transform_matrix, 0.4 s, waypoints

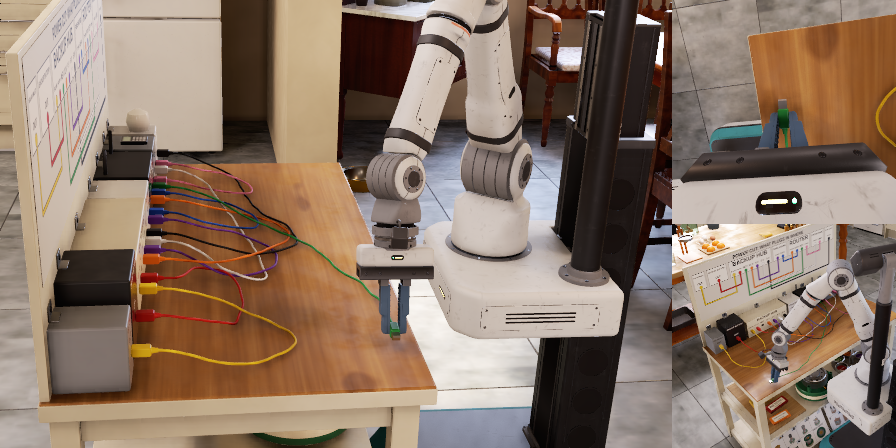R 310 385 792, 1 27 -96, 100 -1 0, 14. Base. Camera 555 1654 1471, -11 -92 -37, -99 11 3
matrix: 0.010 1.000 0.006 0.310 0.964 -0.011 0.267 0.385 0.267 0.003 -0.964 0.792; gripper: 0.014
base: 0.000 0.000 0.000

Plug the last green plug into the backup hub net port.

matrix: 0.347 0.933 0.096 0.383 0.898 -0.360 0.252 0.344 0.270 -0.001 -0.963 0.834; gripper: 0.000
